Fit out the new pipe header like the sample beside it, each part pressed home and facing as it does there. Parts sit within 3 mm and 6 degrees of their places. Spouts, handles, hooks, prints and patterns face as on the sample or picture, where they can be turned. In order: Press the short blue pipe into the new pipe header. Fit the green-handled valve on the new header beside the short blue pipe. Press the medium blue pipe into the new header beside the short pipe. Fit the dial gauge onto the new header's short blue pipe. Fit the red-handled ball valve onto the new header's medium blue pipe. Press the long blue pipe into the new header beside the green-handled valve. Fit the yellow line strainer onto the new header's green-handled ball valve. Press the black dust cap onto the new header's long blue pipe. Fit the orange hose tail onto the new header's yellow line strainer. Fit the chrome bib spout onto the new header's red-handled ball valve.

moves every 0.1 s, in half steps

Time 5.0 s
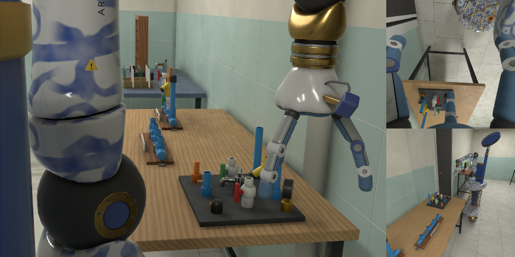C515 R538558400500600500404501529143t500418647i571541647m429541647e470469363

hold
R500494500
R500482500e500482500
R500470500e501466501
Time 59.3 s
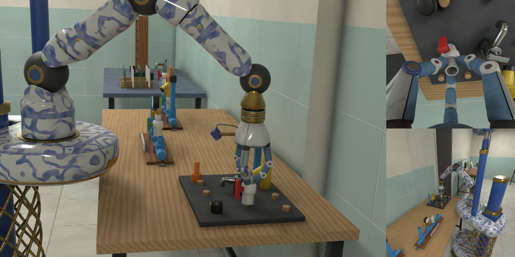C515 R538605528501600500545500589017t500485646i515509646m485509646e471496538

R495432509499502501500t500510495i485491491m514491492
R488420527499504501500
R480416547500504500500i485492491
R472426567501504501500
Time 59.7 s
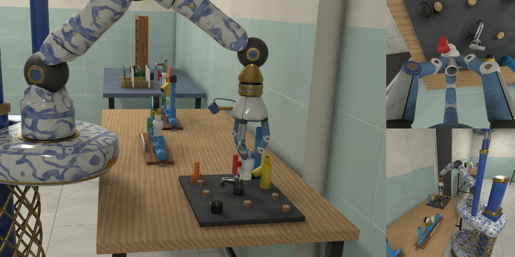C515 R536591532501600499547500588017t500485646i515509646m485509646e464487543

R465440580501504501500
R461454587500504503500i486492492m514492492
R458462593499504501500
R459472594500504500500
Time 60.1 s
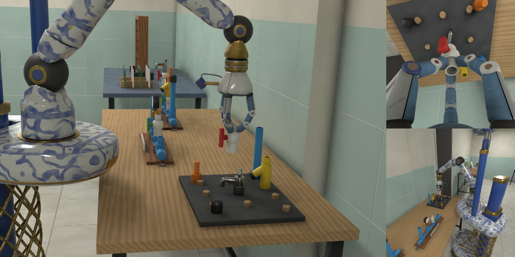C515 R529579549500600499550500587017t500485646i515509646m485509646e455478551

R458476598501504501500
R457480597501504501500
R457482597501504501500
R457484597500504503500
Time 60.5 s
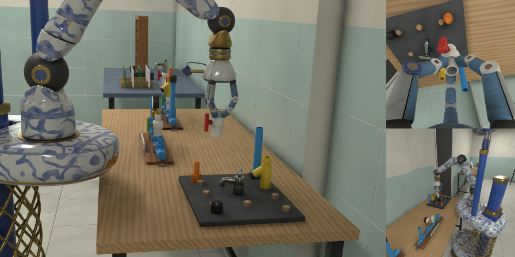C515 R519573573501600499553500585017t500485646i515509646m485509646e447474559

R458484598500504503500
R457484597501504501500
R457482597501504501500
R457482597500504500500
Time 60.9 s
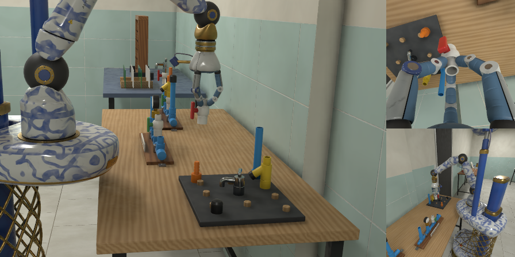C515 R509570595500600499556500583017t500485646i515509646m485509646e443472565

R458484596500504500500
R457484597501504501500
R457482597501504501500
R458484598501504501500
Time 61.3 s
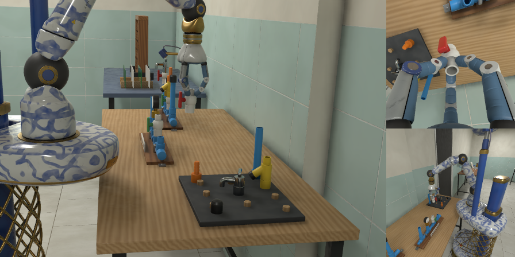C515 R500566617500600499559501581017t500485646i515509646m485509646e440472572

R458484596501504501500t500509496i485493492
R458482596500504500500
R458482596500504500500
R458484598503504500500i486493492
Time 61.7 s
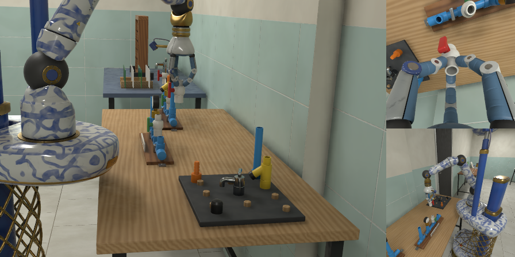C515 R491562638500600499561501579017t500485646i515509646m485509646e441474580

R458484596503504500500m514493492
R458484596500504500500
R457484597500504500500
R457486597501504501500
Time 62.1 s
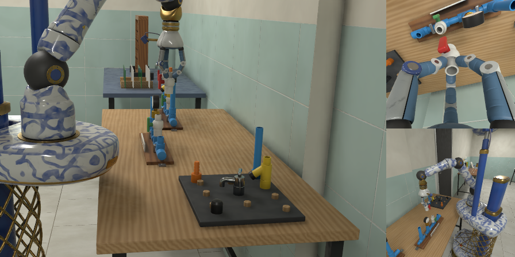C515 R482559660500600499564501577017t500485646i515509646m485509646e442480592

R458486596501504501500
R459488597500504500500
R458494598501504499500
R459500591503504500500
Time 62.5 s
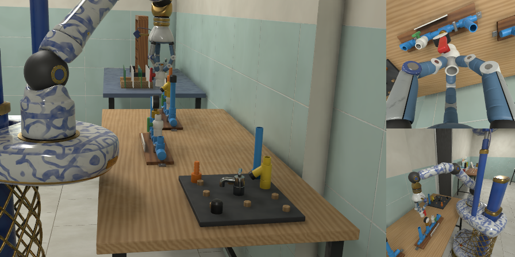C515 R473557681500600499566501575017t500485646i515509646m485509646e441490607

R465506580503504500500
R476516557
R486520531500502500500
R496512513
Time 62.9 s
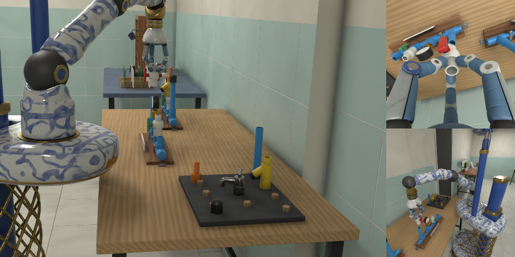C515 R468560694500600499568501573017t500485646i515509646m485509646e439501618

hold
R500500500503500500500
hold
Rt500508496i486494492
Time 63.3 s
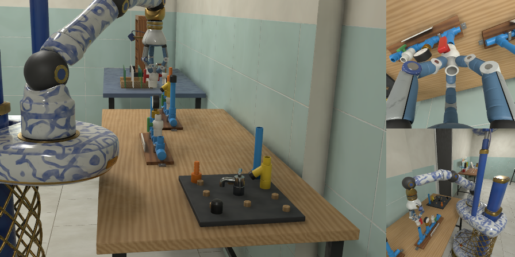C515 R468560695500600500568500573017t500485646i515509646m485509646e439501618

R501502499
R500514497503502497500
R499526496506504494500
R499536496506504494500t500509495i484493491m516492491
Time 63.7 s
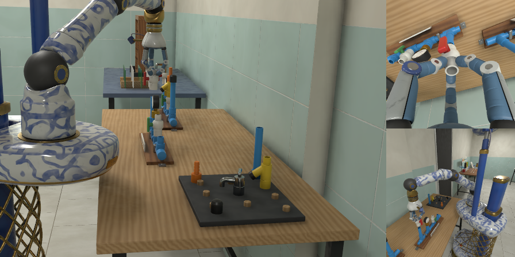C515 R468563694502600502569497572017t500485646i515509646m485509646e439499616

R499544496504502496500
R500540497t500510496i483493491
R499534499t500511495i482492490m518491489
R500532500t500512494i481491489m519490488
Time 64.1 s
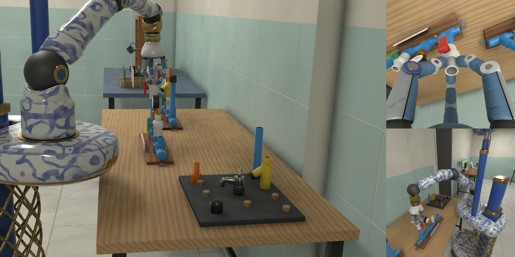C515 R468572694504600504570494572017t500485646i515509646m485509646e439497615

R501532499t500511494i482492490m518491489
R500530497t500510495i483493491m517491490
R500534497t500512494i484490491m515490491
R501536499t500514493i481488489m519488489
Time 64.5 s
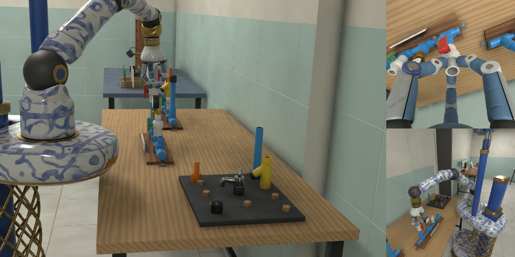C515 R467575694505600505570493572018t500486645i515510646m485510645e439498615

R501532499t500517491i477486485m522485486
R501524499t500519490i474484483m525484484
R501514499t500519489i474484482m525484483
R501504499
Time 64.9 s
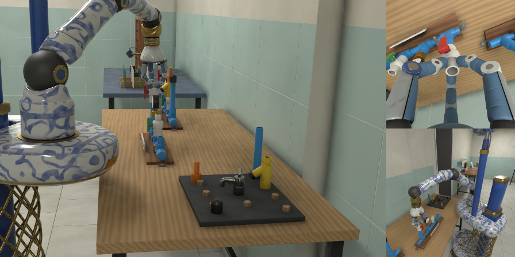C515 R467575694505600505570493572017t500487645i515510645m486510645e439498615

R501496499
Ri475485483
R501496499t500518490m524485484
hold
Ri476486484m523485485
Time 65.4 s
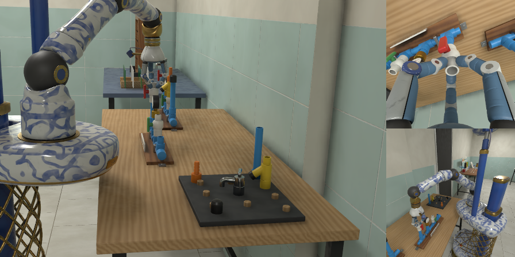C515 R468575694504600504570494572017t500486645i515509646m486509646e439498616

Rt500514493i482489489m517489489
R500498497t500505498i494496497m506496497
Rt500499500i501500500m499500500
R501488499i501501500m499501500
R501476499t500498500i502501500m498501500
R504462496t500498500m498501500
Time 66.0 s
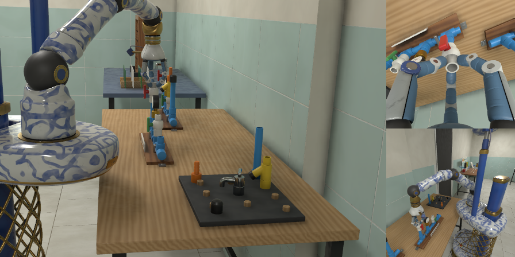C515 R468573694504600504570494572021t500484646i518510646m485510646e439497615

R510454487t500493500i504503500m494503500
R530464460499502501500t500487500i510506500m489505500
R551478433t500487501m490505501
R562490418499502501500
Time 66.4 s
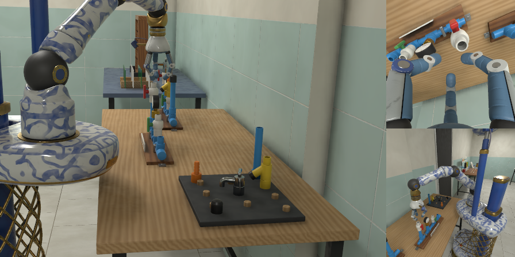C515 R474565686504600503570495571042t500472646i525515646m476514646e441492609

R562500415i502501500
R563506417499504501500
R565508415m499500500
R565508415
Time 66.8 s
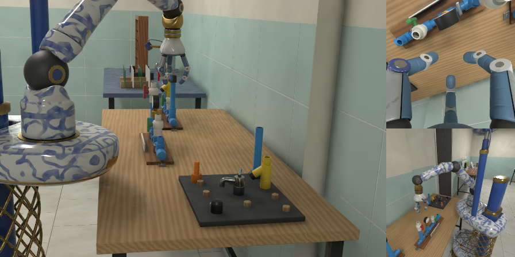C515 R488566667503600503572496570048t500469647i527516646m473516647e445485597

R563510414497502500500
R563510417497504500500
R563510417
R565510415500502500500
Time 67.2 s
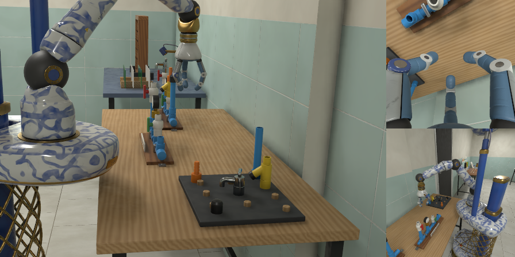C515 R501568648502600502573497568048t500469647i527516646m472516647e449482588

R566510414500504500500
R563512417e519500474
R565512415497502500500
R565510415497502500500
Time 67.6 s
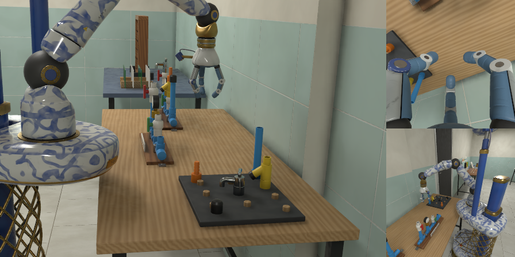C515 R515571629502600501574498567048t500469647i527516646m472516647e454482581

R565510415499504501500
R565510415
R563512417
R565510415499502499500
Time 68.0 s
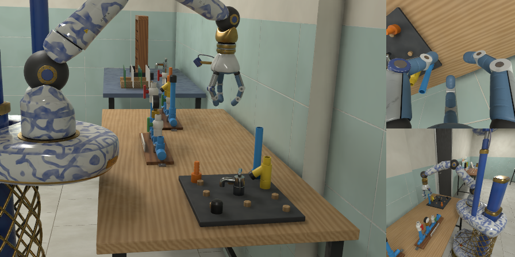C515 R529573611501600501575499566048t500469647i527516646m472516647e460485574

R565512415497504500500
R563512417
R563514417500502500500
R559516421500502500500
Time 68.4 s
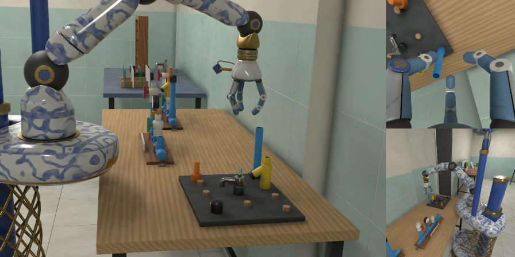C515 R543576592500600500577500564048t500469647i527516646m472516647e469491568

R552516431
R537516453499502499500
R522516471
R510510487
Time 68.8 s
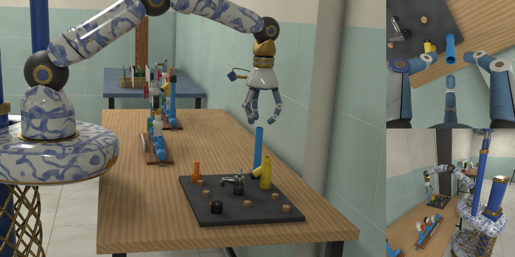C515 R551580581500600500577500563048t500469647i527516646m472516647e474498564

hold
R499500501
hold
hold
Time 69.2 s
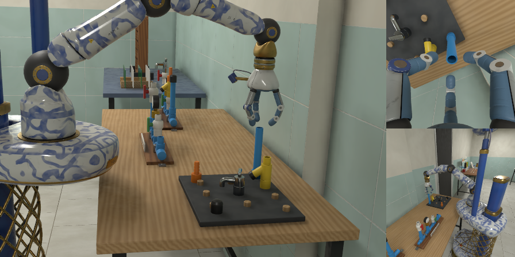C515 R552580580500600499577500563048t500469647i527516646m472516647e474498563

hold
R500518500t500506500i496497501m505497500
R499538501501500501500t500512500i491495501m510494500
R500542503t500513500i490494500m510494500
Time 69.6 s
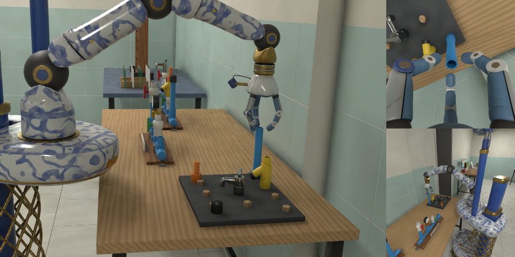C515 R552585581500600500577500563034t500477647i522513647m478512647e475500563

R499534501t500503499i494497499m505497499
R500518500t500510496i487492494m513493494
Rt500503500i498499500m502499500
Ri498499501m502499501
